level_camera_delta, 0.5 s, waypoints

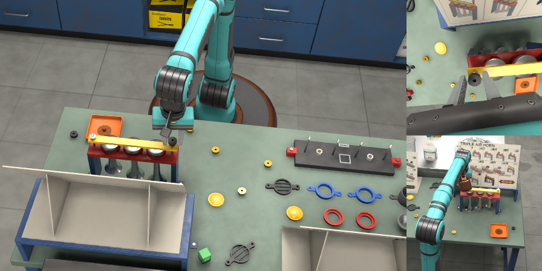R -27 1154 940, 0 100 0, -100 0 -4, 33. Camera 1374, 4 77 64, 100 -5 0

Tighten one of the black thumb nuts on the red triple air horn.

R499500500500406500500
